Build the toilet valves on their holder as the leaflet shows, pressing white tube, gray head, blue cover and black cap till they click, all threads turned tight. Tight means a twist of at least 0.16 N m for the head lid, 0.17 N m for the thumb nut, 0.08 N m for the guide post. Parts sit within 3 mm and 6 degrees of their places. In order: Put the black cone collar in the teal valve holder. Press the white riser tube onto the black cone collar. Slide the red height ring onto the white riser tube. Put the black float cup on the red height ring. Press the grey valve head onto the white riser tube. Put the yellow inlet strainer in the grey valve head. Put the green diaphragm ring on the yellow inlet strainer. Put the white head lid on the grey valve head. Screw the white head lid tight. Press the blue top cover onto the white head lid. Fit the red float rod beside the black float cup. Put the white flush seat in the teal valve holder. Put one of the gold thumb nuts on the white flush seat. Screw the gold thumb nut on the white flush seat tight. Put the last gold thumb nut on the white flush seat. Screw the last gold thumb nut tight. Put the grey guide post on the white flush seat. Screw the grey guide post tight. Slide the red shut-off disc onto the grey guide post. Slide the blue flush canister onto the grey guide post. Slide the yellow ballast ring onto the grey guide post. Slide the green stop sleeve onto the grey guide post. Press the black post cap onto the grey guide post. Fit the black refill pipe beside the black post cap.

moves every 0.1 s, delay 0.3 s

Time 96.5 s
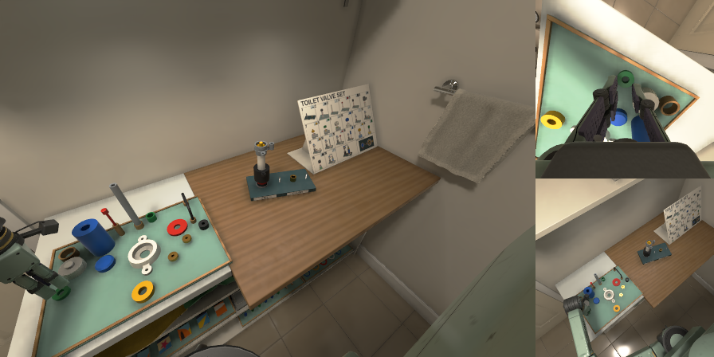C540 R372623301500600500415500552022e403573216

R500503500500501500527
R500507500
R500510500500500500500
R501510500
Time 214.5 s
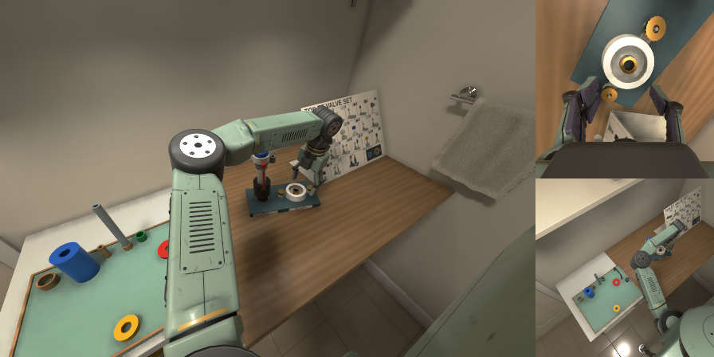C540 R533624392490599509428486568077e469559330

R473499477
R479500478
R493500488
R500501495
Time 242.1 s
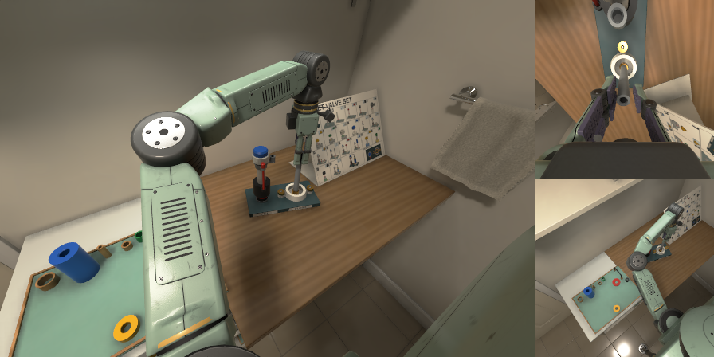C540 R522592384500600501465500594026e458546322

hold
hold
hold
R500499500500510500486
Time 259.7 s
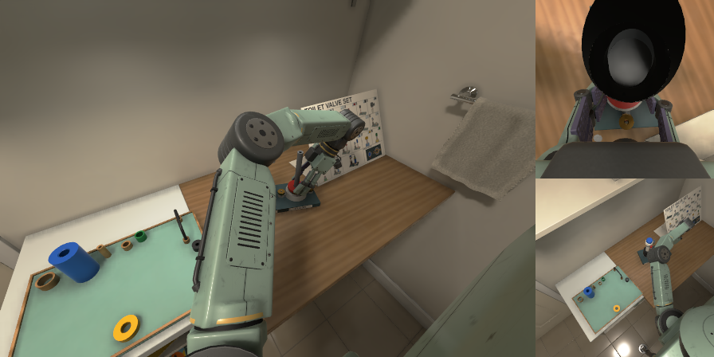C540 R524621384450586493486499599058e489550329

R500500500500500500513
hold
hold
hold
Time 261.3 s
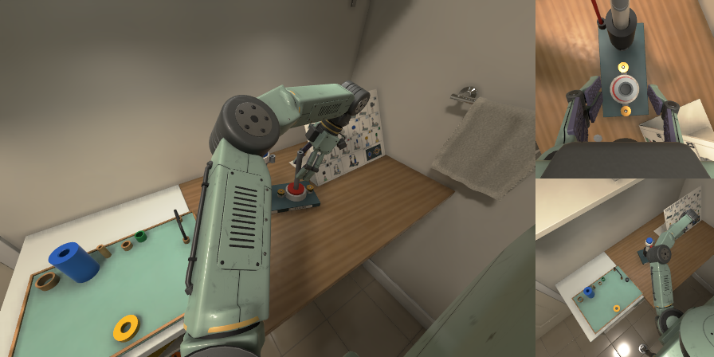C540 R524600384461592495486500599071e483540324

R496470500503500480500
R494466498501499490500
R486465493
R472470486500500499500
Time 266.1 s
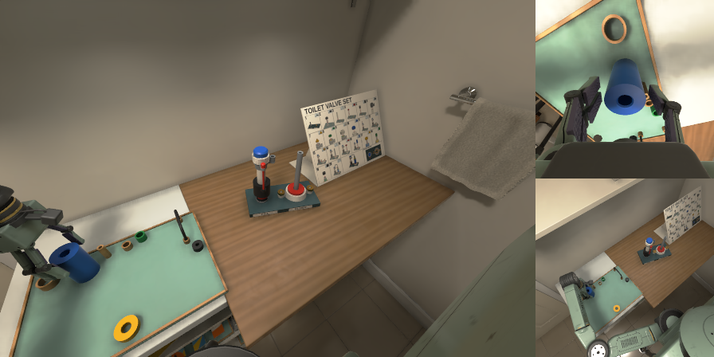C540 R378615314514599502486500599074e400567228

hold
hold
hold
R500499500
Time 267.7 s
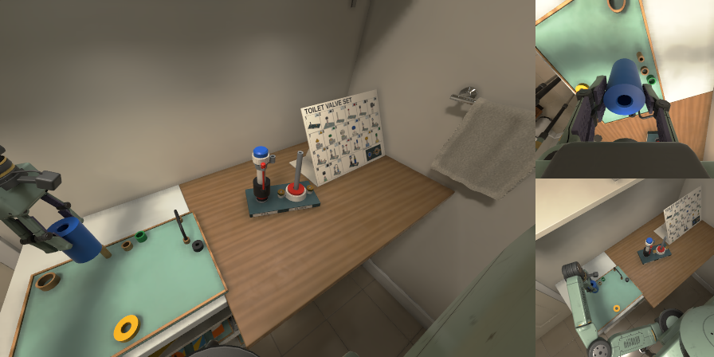C540 R395591316513599502486500599054e403554229

R554488510
R553489510
R553489511
R553488512e502491520
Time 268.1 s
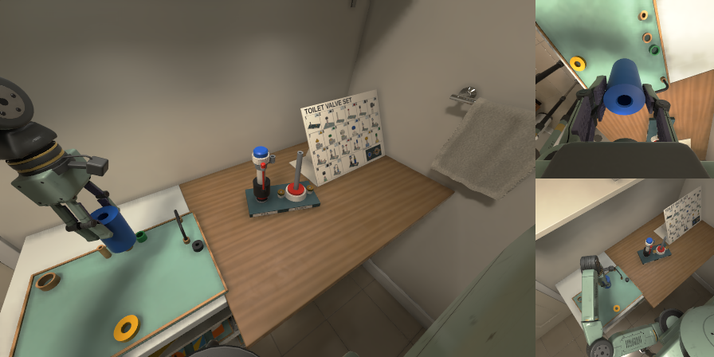C540 R417587320513599502486500599054e405548231

R553488513e500496527
R553488515e501496531
R551489516e500500537
R551488517e503496538
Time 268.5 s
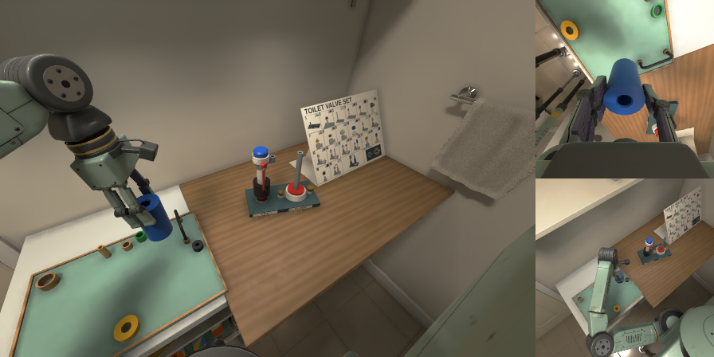C540 R439582325513599502486500599054e406544240

R550488518e505497543
R550488520e509496546
R548489522e511500549
R548489524e516499551
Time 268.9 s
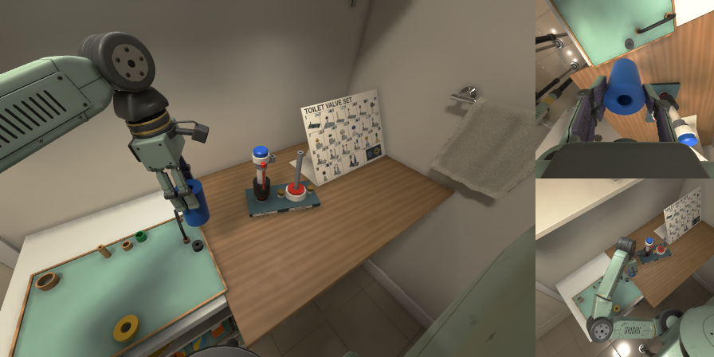C540 R460577332513599501486501599054e408542256

R546489526e520496548
R546488527e524499550
R545488530e528498548
R543489532e532495544
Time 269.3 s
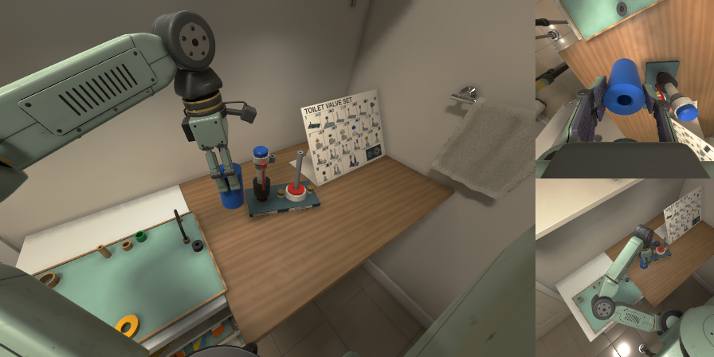C540 R480572341513599501486501599054e415540277

R540488534e534500545
R539488536e536502543
R537490539
R535489540
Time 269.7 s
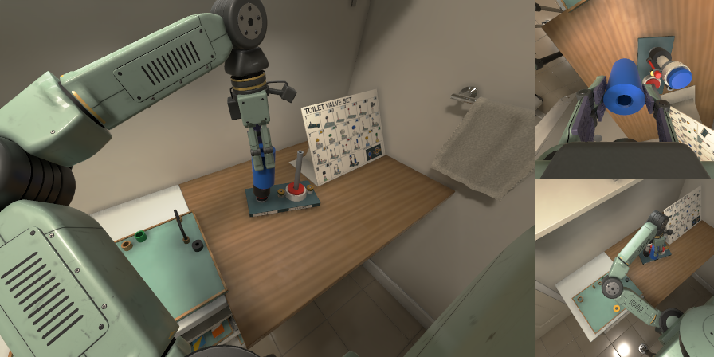C540 R498567354513599501486501599054e428540297

R532489541
R530491542
R525496540
R519501532
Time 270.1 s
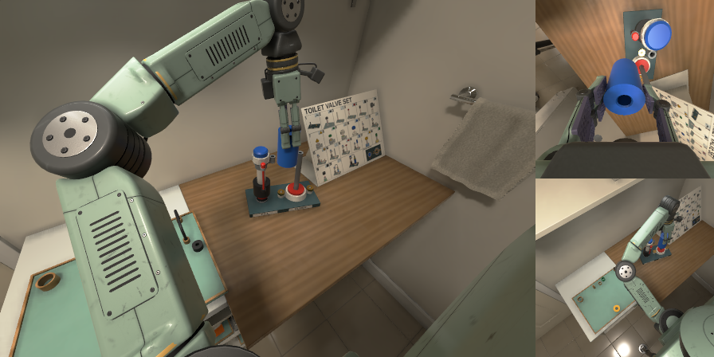C540 R513563371514599500486502599054e446538312

R510508519
R503512509
R499510503
hold
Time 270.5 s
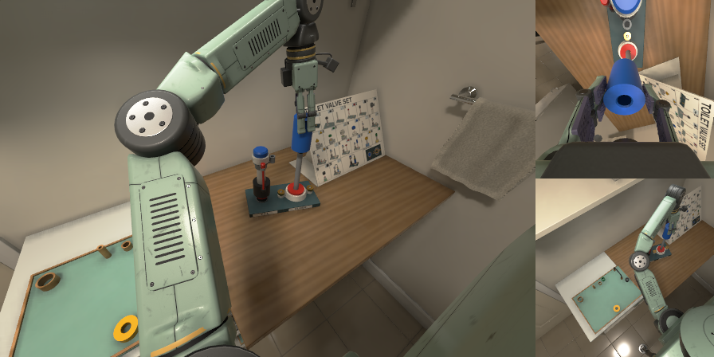C540 R522563383514599501486501599054e461539319

hold
hold
R499502500
R499505501
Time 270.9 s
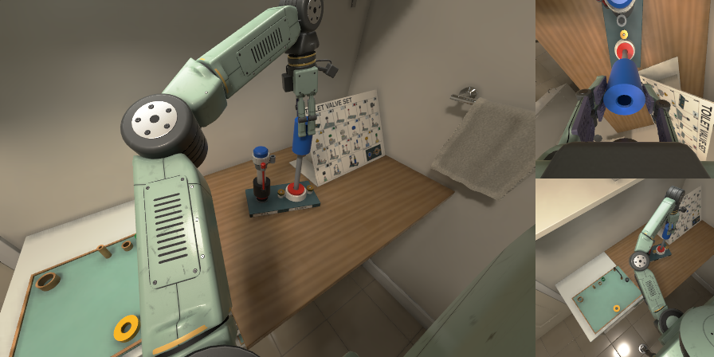C540 R522565384514599502486500599054e460540319

R500508501
R500510500
R500513500
R500518500
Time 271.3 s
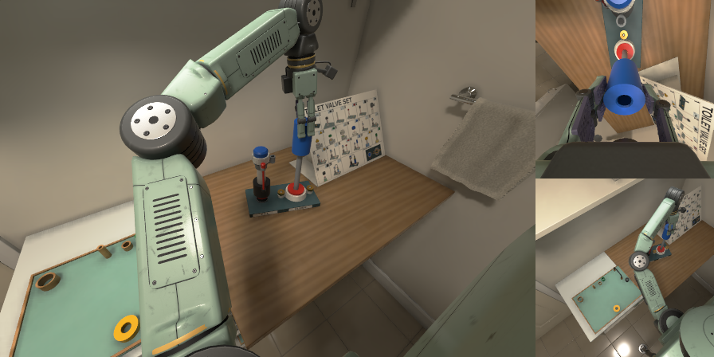C540 R522567384514599502486500599054e460541320

R499526500
R499532500
R500534500
R500534500
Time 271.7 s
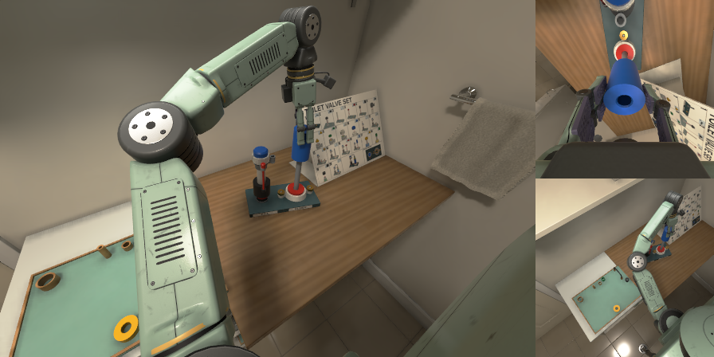C540 R522575384513599502486500599054e456544320

R500536500
R500535500
R500534500
R500532500
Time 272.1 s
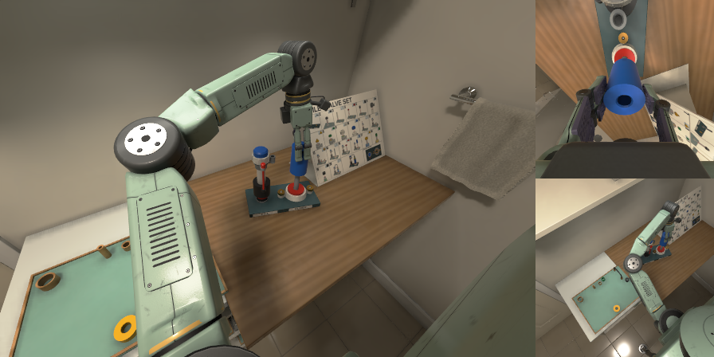C540 R522590384513599502486500599054e452551321

R500525500
R500518500
R500509500
hold
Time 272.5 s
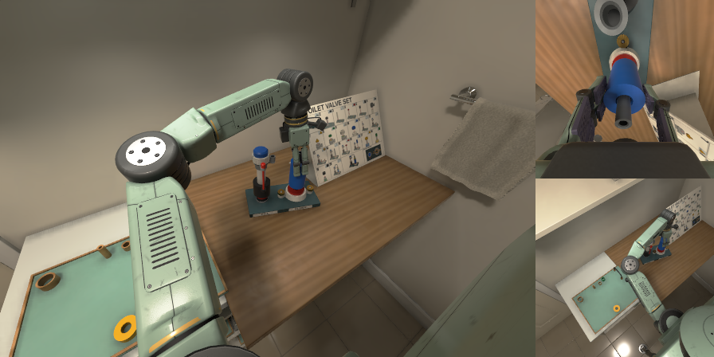C540 R522603384514599502486500599054e449557322

hold
R500500500500500500513
hold
hold
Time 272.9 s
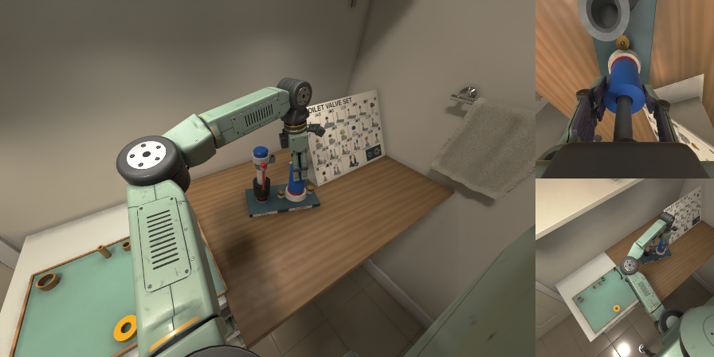C540 R522605384514599502486500599054e448558322

hold
hold
hold
R500498500
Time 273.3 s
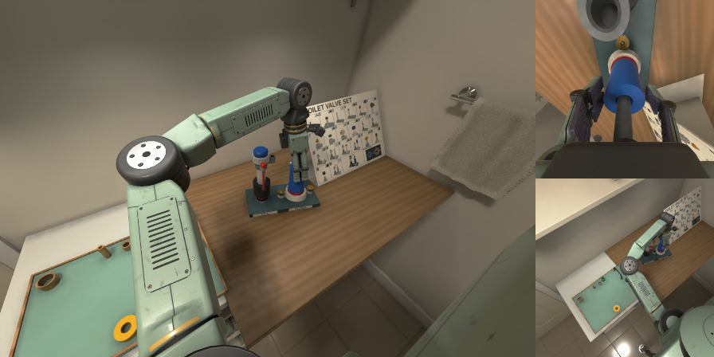C540 R522605384514599502486500599067e448558322

R500490500
R500480500
R500466499
R498455497
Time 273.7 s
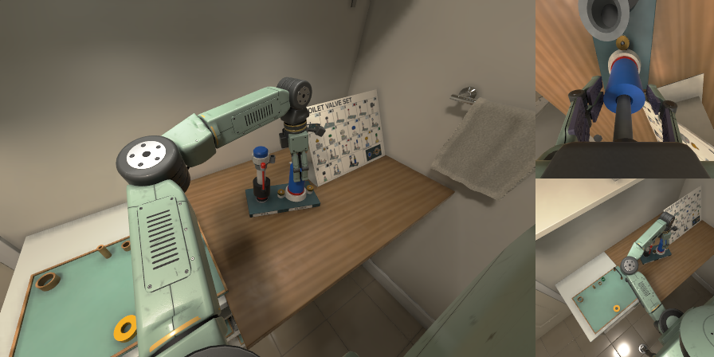C540 R522604384514599502486500599067e449557322

R495452489500501500500
R490459479500503501500
R482474467500505501500
R475490459500507501500
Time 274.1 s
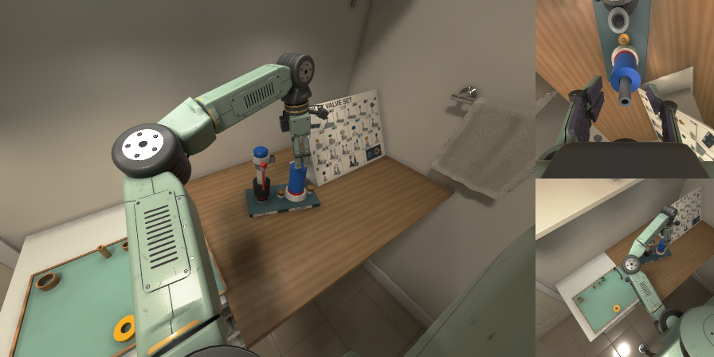C540 R521587383514599502486500599067e450550320

R470505456499508501500
R469513455499510501500
R467517456499511501500
R466518458499512502500
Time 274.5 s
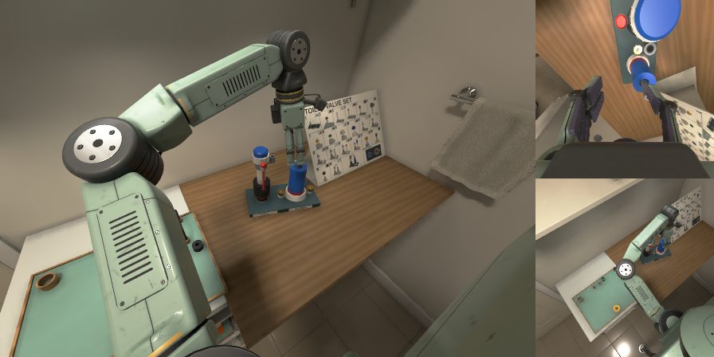C540 R512581367512599501496499600067e438546311

R463518458499512502500
R463518460499513502500
R462517462499514502500
R460518462499514502500e471507455
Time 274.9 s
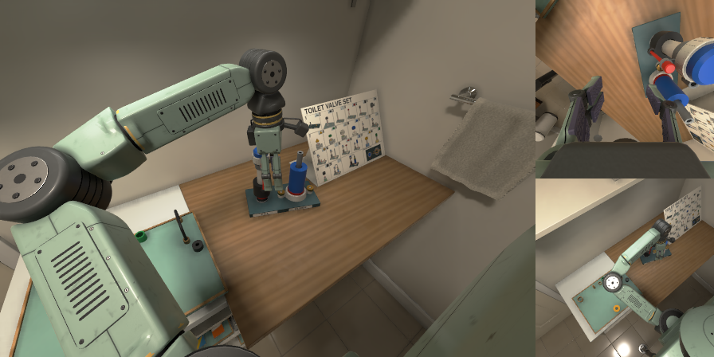C540 R497588349510599500512499599067e421552298

R459518462499514502500e472505449
R458517463500514502500e475505445
R458517464500515502500e478508444
R458517465500515502500e483505441
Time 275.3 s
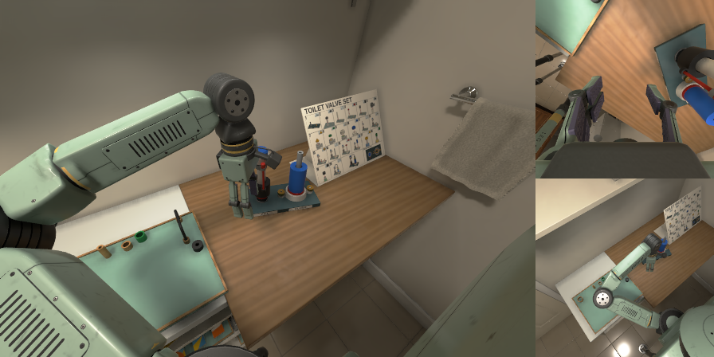C540 R481594334507600498531499595067e409556280

R458517465500514502500e487506439
R458517466500513502500e492506438
R458517467500513502500e496508438
R458517466500513502500e501507436
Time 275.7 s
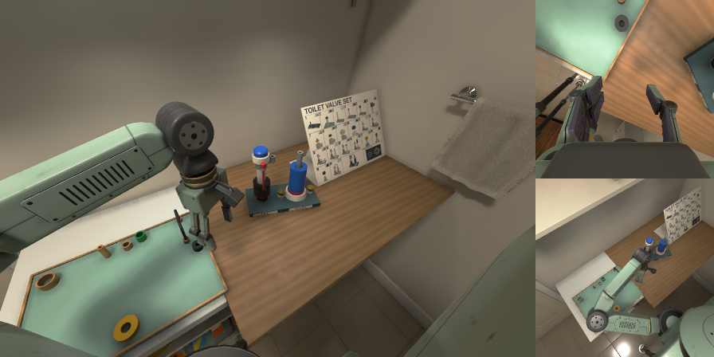C540 R464601319504600498550499586067e401559255

R459516466500512501500e506508436
R459516466500511501500e512505437
R458517465501511501500e517508437
R460517465501510502500e518515444
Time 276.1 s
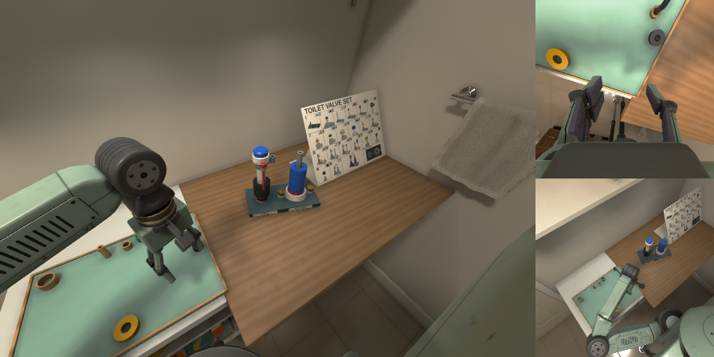C540 R446609305502600499565499576067e401563228

R462518465500509502500e518522449
R466519468500507501500e523508454
R475518477500505501500e519502468
R484516485e512504480
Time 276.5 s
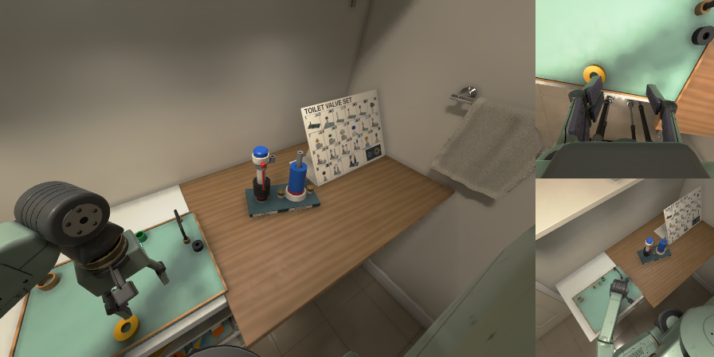C540 R430616290501600500575499566067e408570203

R493510494500501501500
hold
hold
hold
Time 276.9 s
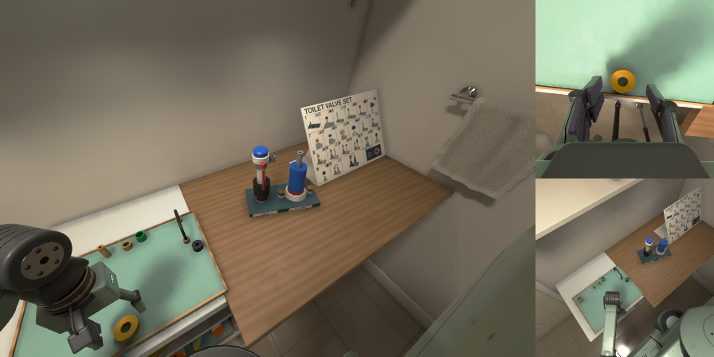C540 R422622283500600500578500562067e414572193

R500508500500500500496
R499517500
R499521500
R500518500
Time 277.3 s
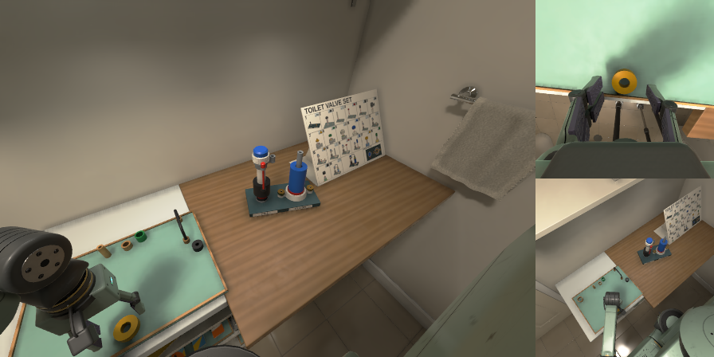C540 R422623283500600500578500562067e414572193

R501510500
hold
R500500500
hold
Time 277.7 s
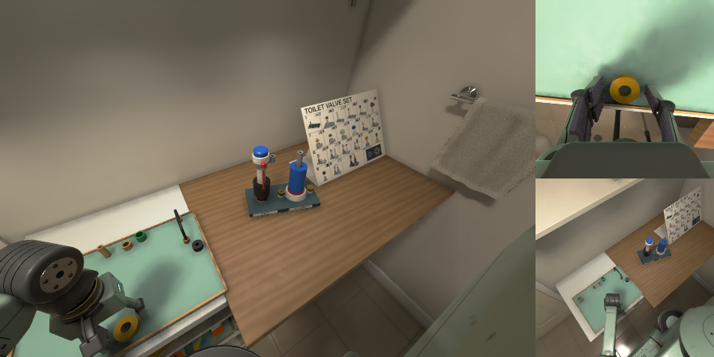C540 R422630283500600500578500562063e414576193

R500500500500500500477
hold
hold
hold
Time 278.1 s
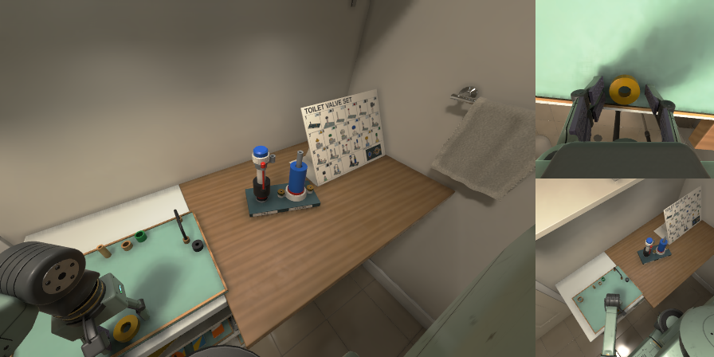C540 R422630283500600500578500562063e414576193

hold
hold
hold
R500500500499500500496
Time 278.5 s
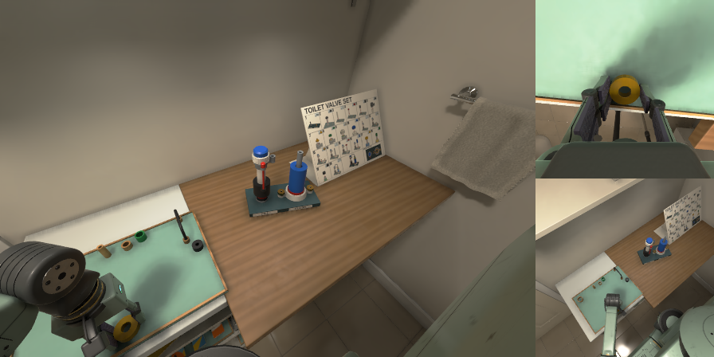C540 R422630283500600500578500562044e414576193

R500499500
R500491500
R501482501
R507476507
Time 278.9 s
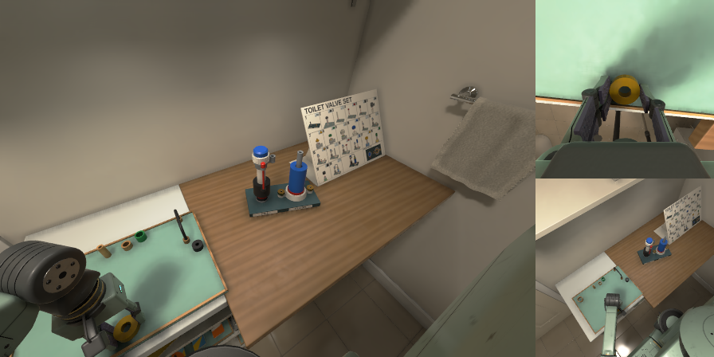C540 R422630283500600499578500562044e414575193

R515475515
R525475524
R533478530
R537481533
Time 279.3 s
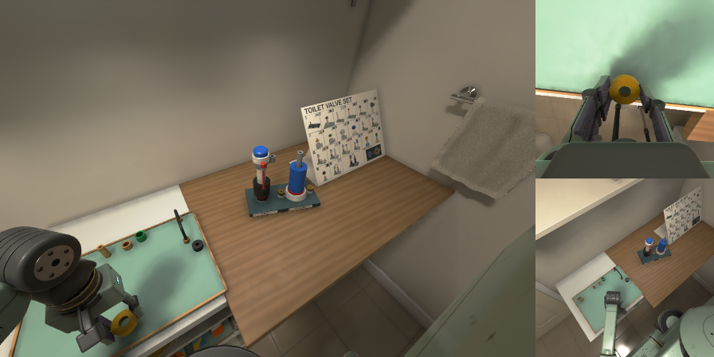C540 R425621286500600499578500562044e412570197

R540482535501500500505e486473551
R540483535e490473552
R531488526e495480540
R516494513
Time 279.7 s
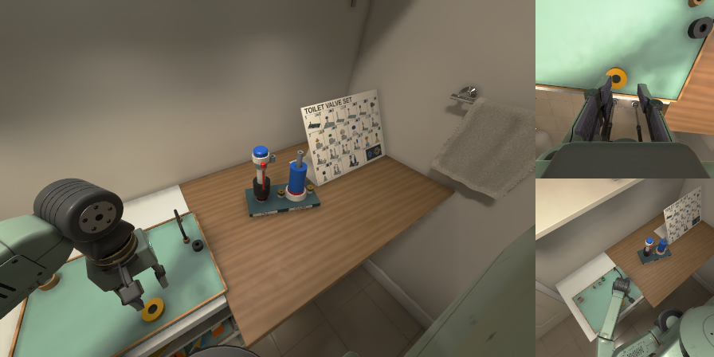C540 R440613299499600499578501562039e405559217

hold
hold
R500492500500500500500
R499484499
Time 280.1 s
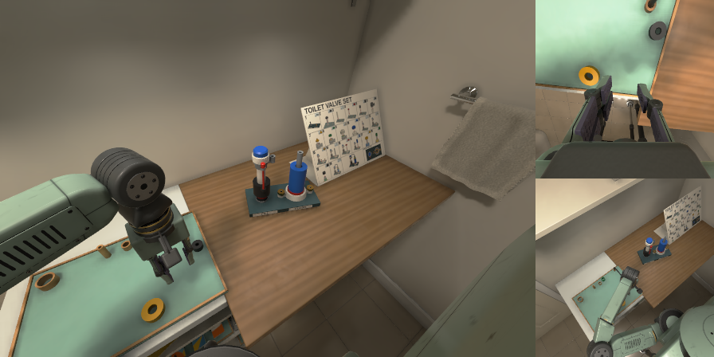C540 R448609306499600500578501562039e404554228

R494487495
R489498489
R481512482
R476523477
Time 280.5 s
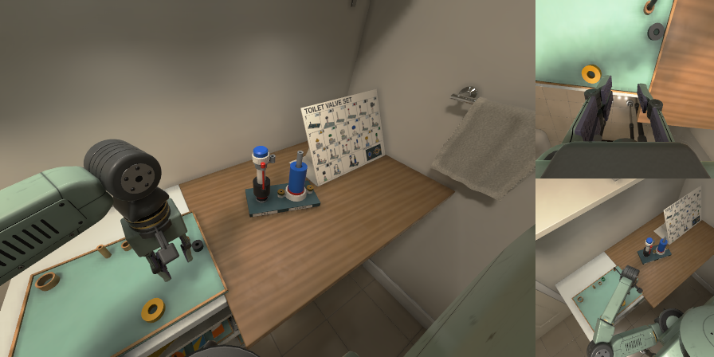C540 R447605305499600500578501562039e405553226

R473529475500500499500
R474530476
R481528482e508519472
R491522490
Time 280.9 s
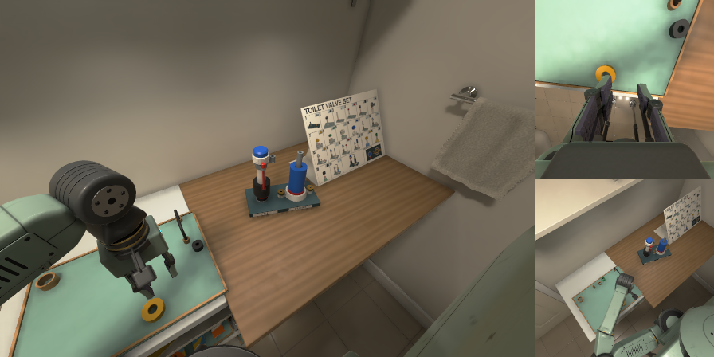C540 R438613296500600500578500562039e406562213

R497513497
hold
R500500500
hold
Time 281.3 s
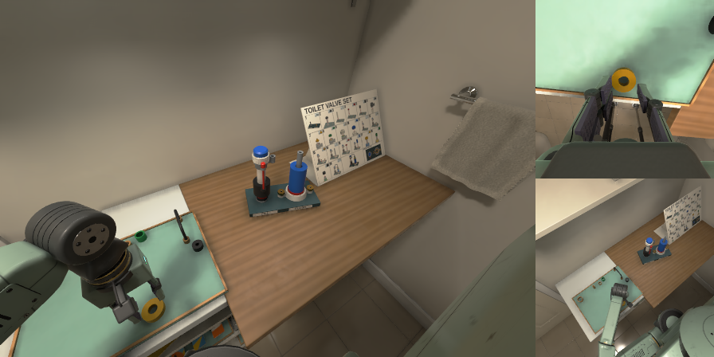C540 R433622291500600500578500562039e408568205

R500500500500501500524
R500504500
R499509500
R500512500
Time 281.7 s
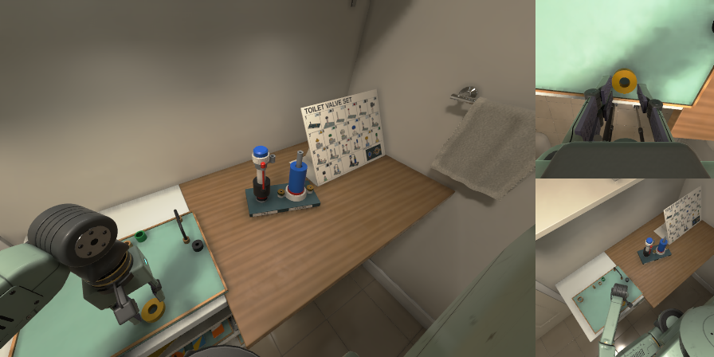C540 R433622291500600500579500562040e408568205

R500514500
R500514500
R500513500
R500508500
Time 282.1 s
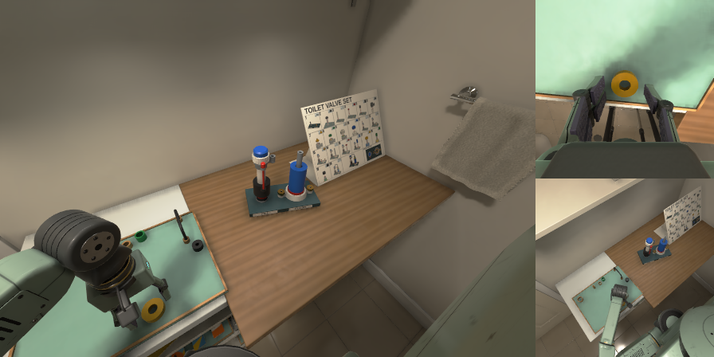C540 R432627291500600500579500561063e408571205

hold
R500500500
R500500500
R500500500500500500476
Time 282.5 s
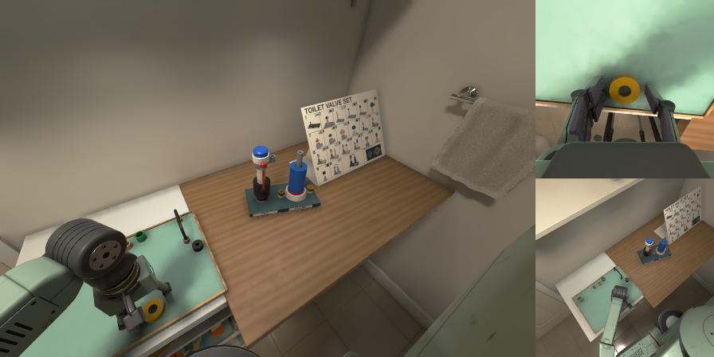C540 R433630291500600500579500561063e407573205

hold
hold
hold
hold
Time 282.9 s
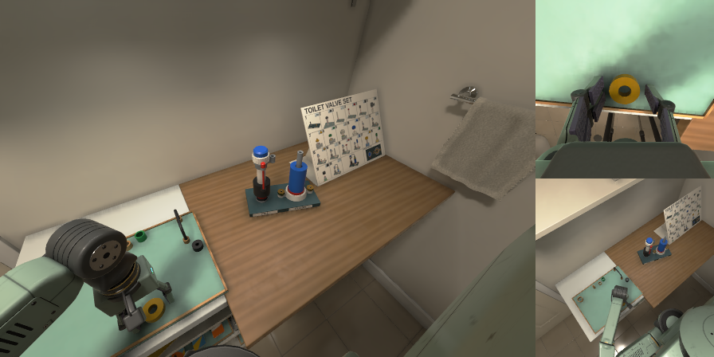C540 R433630291500600500579500561059e407573205

hold
hold
hold
R500499500
